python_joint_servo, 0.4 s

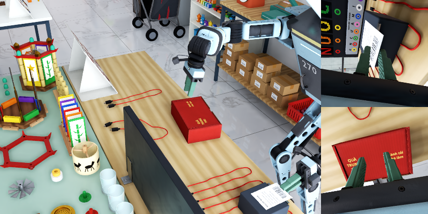R joints 116 11 -79 52 76 -91 44, 684 -119 182, 17 -1 -98, -8 -100 0, 35. L joints 106 76 -114 116 -17 -48 21, 567 421 82, 93 11 -34, -34 -3 -94, 17. Torso joints 409. Base. Camera 1275 1060 987, -30 -77 -56, -93 36 1
right.servo_j([2.025, 0.197, -1.376, 0.900, 1.325, -1.591, 0.760])
right.gripper.move(0.035)
left.servo_j([1.854, 1.322, -1.993, 2.023, -0.301, -0.835, 0.365])
left.gripper.move(0.017)
torso.move(0.409)
base.move(0.000, 0.000, 0.000)

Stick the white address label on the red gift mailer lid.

left.servo_j([1.862, 1.328, -1.988, 2.026, -0.287, -0.827, 0.354])
left.gripper.move(0.012)
